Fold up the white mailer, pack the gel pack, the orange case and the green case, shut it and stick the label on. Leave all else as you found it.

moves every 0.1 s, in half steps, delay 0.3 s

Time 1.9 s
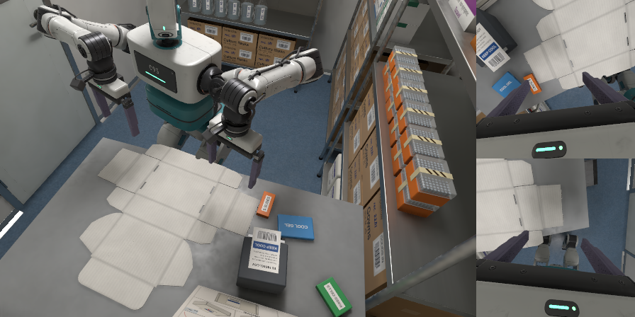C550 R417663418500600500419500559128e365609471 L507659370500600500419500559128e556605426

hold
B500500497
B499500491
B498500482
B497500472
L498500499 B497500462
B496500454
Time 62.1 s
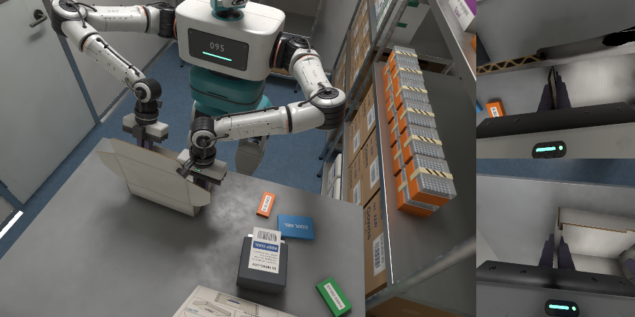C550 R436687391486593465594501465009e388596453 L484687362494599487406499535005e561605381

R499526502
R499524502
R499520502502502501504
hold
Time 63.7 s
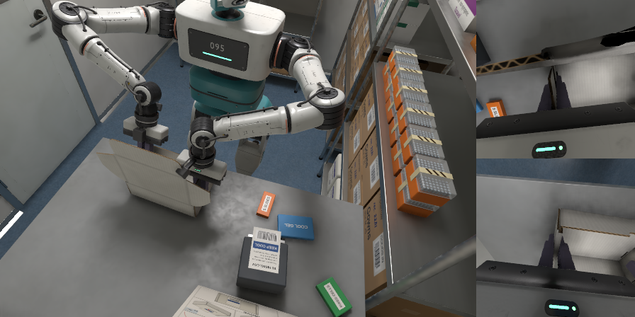C550 R436691391487593465594500466009e387599453 L485687362495599487406500535005e561605381

R498534503
R498530503
hold
hold
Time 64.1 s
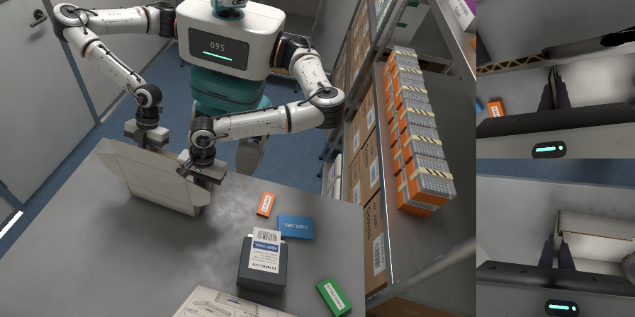C550 R436693390487592464594500466010e387600452 L485687362495599487406500535005e561605381

R498514503
R498506503 L498500499500502500527
hold
L500500500500500500500
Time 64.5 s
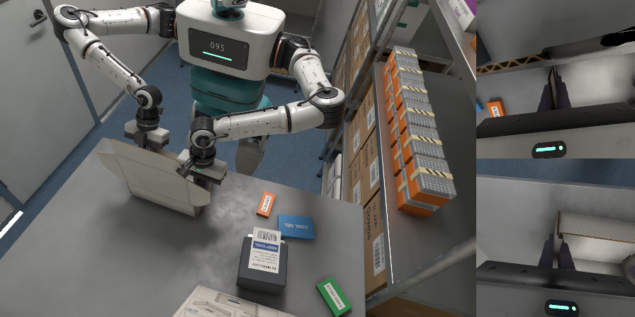C550 R436694390487592464594500466009e388601452 L485687362495599487406500535005e561605381

L500500500
hold
hold
L502494501
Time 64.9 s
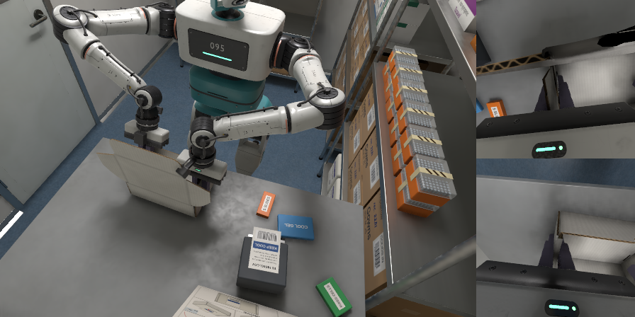C550 R436694391487592464594500466009e387601452 L485687362495599487406500535012e561605381

L508460506
L521424509e528460509
L538412508e542452513
L552418506
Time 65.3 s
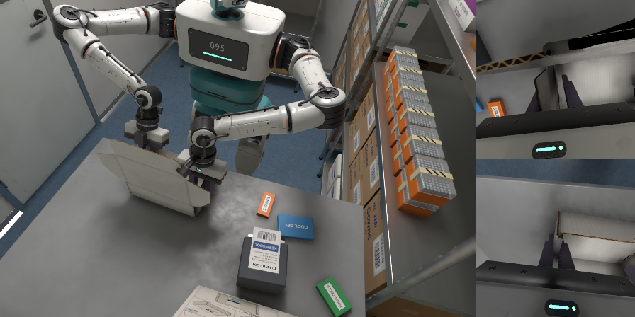C550 R436694391487592464594500466009e387600452 L485687362495599487406500535032e561605381

L565426500
L572432497
L577444493501498498500
L582456490
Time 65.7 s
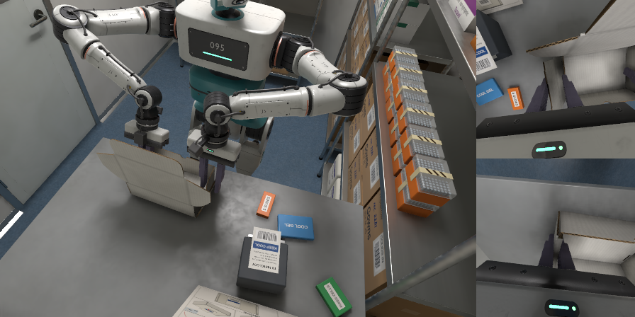C550 R436694391487592464594500466009e387600452 L494667364495599487406500535032e570596384

L587486481e570506528
L585518473e566518527
L564552476e550528519
L538574487501498498503
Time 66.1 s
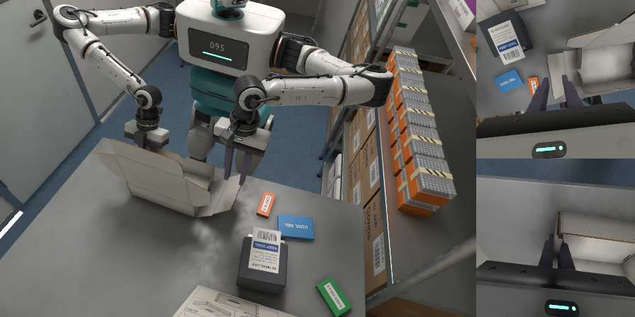C550 R436694391487592464594500466009e387600452 L509657363495599487406500535032e586594389

L497574501
L462560513500500500511
R499504502 L432524522
L410496534500500500513
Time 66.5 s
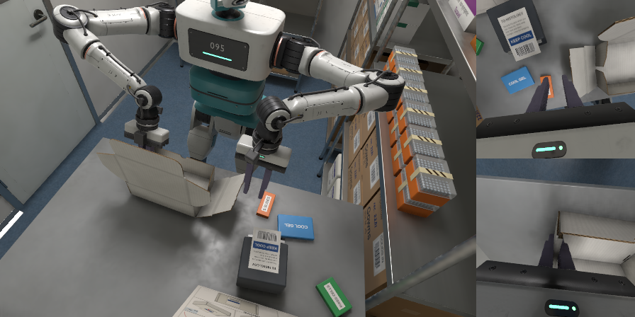C550 R436694391487592464594500466009e387600453 L523666358495599487406500534032e597599393

L402488535e416476470
L410476531e422472479
L436482520e446482488
L462496513
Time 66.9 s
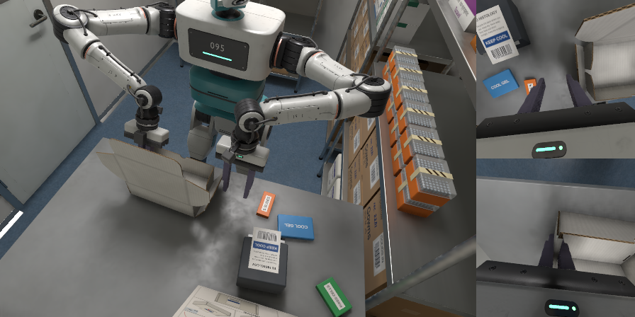C550 R436694391487592464594500465009e387600453 L508672364496599487406500534052e587600388

L474504509
L476508508501500503503
L474512509502500501503
L473514508500500500507
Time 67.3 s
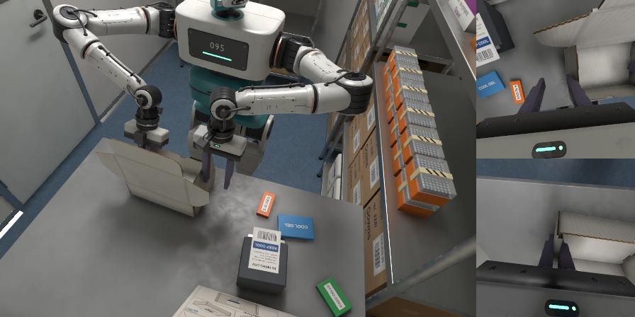C550 R436694391487592464594500465009e387600452 L496669368496599487406501533052e574596385

L470514509
L467514509501500503509
L465516513
L465522513
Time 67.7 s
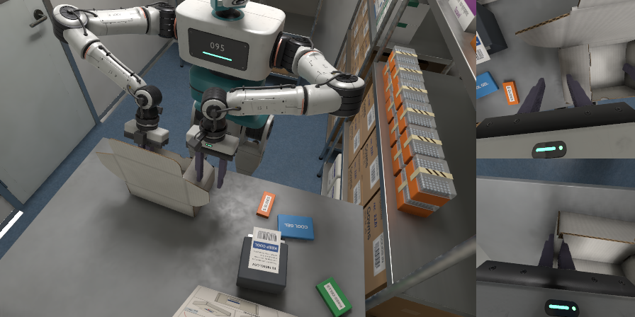C550 R435694391486592464594500465009e387600452 L492671370496599487406501533052e569597384

L474528509500500500500
L485536504500500500497e481510497
L492540502
L494542501500500500493
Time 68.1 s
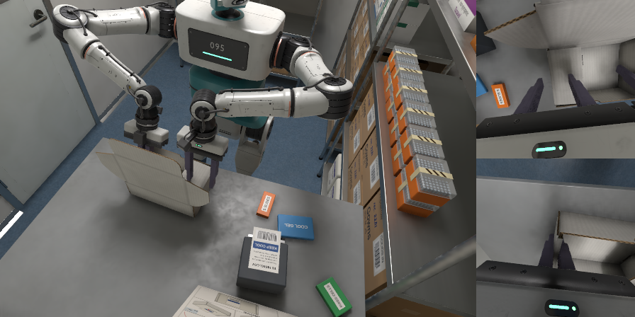C550 R435694391486592464594500465009e387600453 L484675372495599487406500533061e563598383

L497542501
L500540500500500500492
L504530498
L506524499500502500488
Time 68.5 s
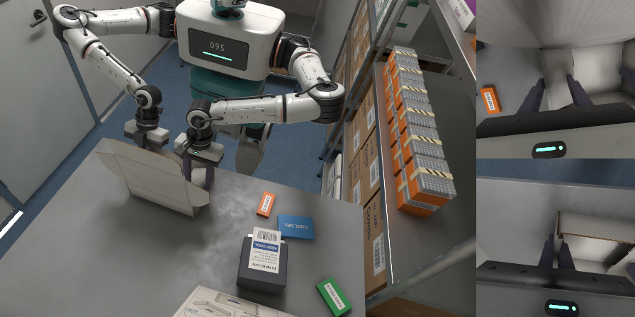C550 R436694391487592464594500465009e387600452 L482683373495599487406500533054e559601382

L508518496
L507512497502500501490
L509508497500500500490
L509504497500500500490
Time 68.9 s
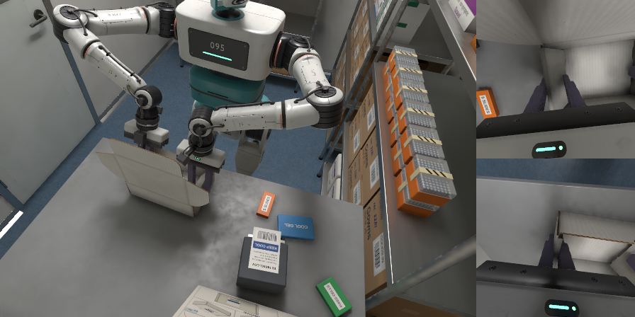C550 R435694391486592464594500465009e387600452 L484688372496599487406500534037e560604381

L513498494500500500490
L516496494500500500490
L513494494499500497490
L509494497499500497490
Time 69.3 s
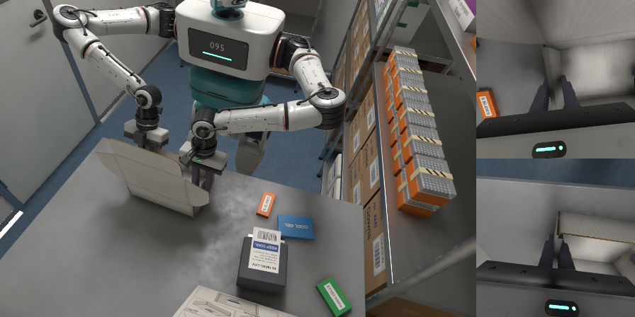C550 R436694391487592464594500465009e387600453 L485689372495599487406499534025e561605381

L508496496498500496490
L505498496498500496490
L505498496498500496490
L505498496499500497491
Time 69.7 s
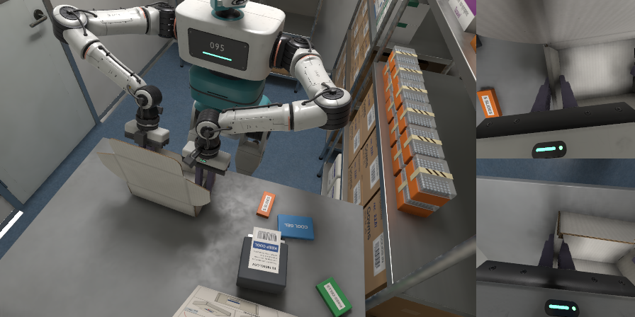C550 R436694391488592464594499466009e387600452 L487688372493599488406498534020e564605381

L504500498499500497492
L502500497499500497492
L502500497499500497493
L501496498498500499493
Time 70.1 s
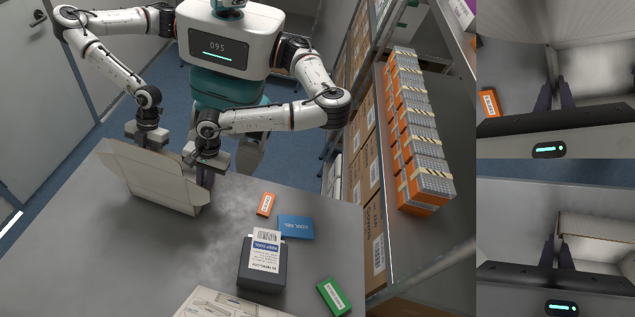C550 R436694391488592464594499465009e387600452 L487688371494599487406499534015e564605381

L501492498498498499494
L501492498498498499494
L500496500498500499495
L500496500500500500495e499490502
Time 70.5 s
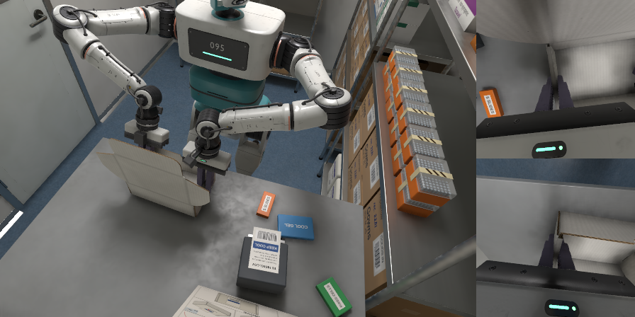C550 R436694391487593464594499465009e387600452 L487688371495599487406499534011e564605381

L500498500500500500495
hold
L498498499
hold
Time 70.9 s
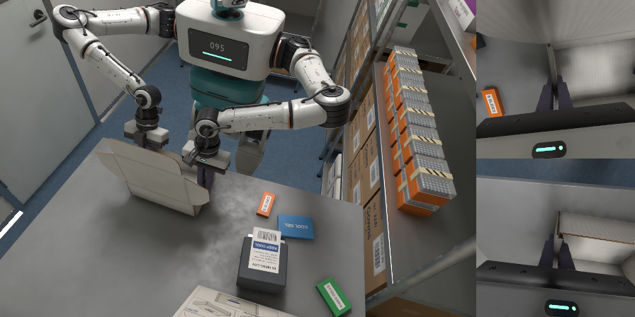C550 R436694391488593464594499466009e387601453 L488687371496599487406501534009e564604382

hold
L500504500501498503504
L500512500
L501520498
L500524500
L500524500
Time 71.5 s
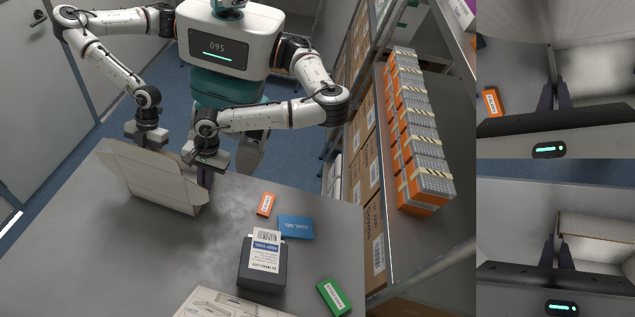C550 R436694391488592464594499466009e387601453 L487688371496599487406500534009e563603382

L500522500
hold
L502516501
hold
